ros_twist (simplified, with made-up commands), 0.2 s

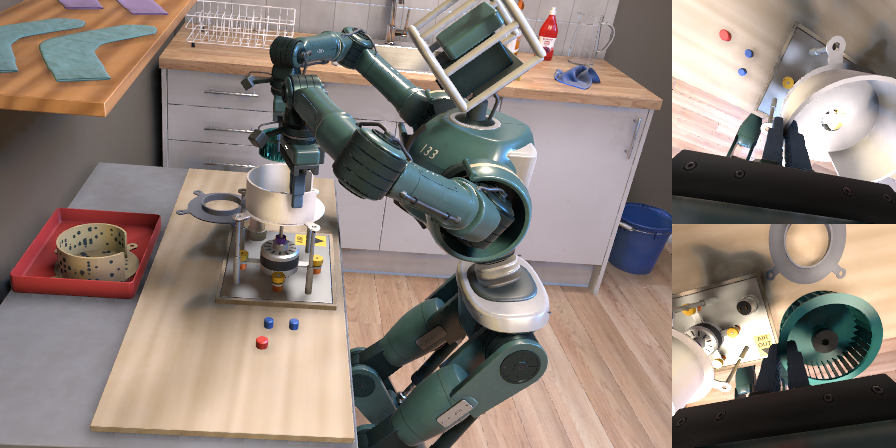R 403 -183 224, -1 0 -100, 0 -100 0, 9. L 368 105 226, -1 0 -100, 26 -97 0, 5. Base. Camera 389 1326 800, -7 -89 -45, -99 3 9

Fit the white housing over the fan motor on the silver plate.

right_twist: {linear: {x: 0.000, y: 0.000, z: 0.000}, angular: {x: 0.00, y: 0.00, z: 0.00}}
right_gripper: {position: 0.000}
left_twist: {linear: {x: 0.001, y: 0.000, z: -0.061}, angular: {x: 0.00, y: 0.00, z: 0.00}}
left_gripper: {position: 0.000}
cmd_vel: {linear: {x: 0.000, y: 0.000}, angular: {z: 0.00}}
